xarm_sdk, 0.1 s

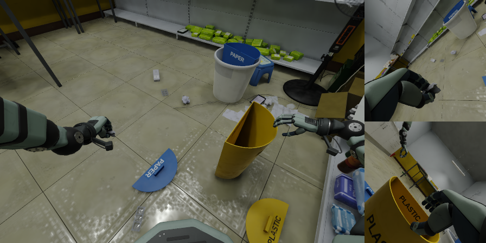R 494 -451 444, 33 46 -83, 48 67 56, 44, tips 13 11 104, 18 67 105, 3 67 105, -11 68 102. L 520 228 481, 25 -2 -97, -96 7 -25, 8, tips 13 -29 104, 17 -50 105, 3 -48 106, -11 -45 103. Base. Head -6 48. Camera 131 -9 946, 66 -7 -74, -10 -99 0
right.set_servo_cartesian([494.0, -451.3, 443.9, 145.7, 0.0, 144.6])
right.set_gripper_position(464)
right.move_thumb(12.9, 10.8, 104.3)
right.move_index(17.6, 67.3, 105.5)
right.move_middle(2.9, 67.5, 105.2)
right.move_ring(-10.6, 68.1, 102.4)
left.set_servo_cartesian([519.8, 228.0, 480.9, -165.3, 0.1, -94.4])
left.set_gripper_position(81)
left.move_thumb(12.7, -28.8, 104.0)
left.move_index(17.2, -49.9, 104.9)
left.move_middle(2.9, -48.1, 105.6)
left.move_ring(-10.6, -44.8, 102.6)
base.move(0.0, 0.0, 0.0)
head.move(-5.9, 47.9)

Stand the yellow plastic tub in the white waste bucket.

right.set_servo_cartesian([498.0, -449.9, 428.2, 145.7, 0.0, 144.6])
right.set_gripper_position(383)
right.move_thumb(12.9, 15.3, 104.4)
right.move_index(17.6, 62.8, 105.5)
right.move_middle(2.9, 63.0, 105.2)
right.move_ring(-10.6, 63.6, 102.4)
left.set_gripper_position(67)
left.move_thumb(12.3, -29.4, 103.8)
left.move_index(17.2, -49.7, 104.8)
left.move_middle(3.0, -47.4, 104.9)
left.move_ring(-10.5, -44.8, 102.4)
head.move(-6.0, 47.9)
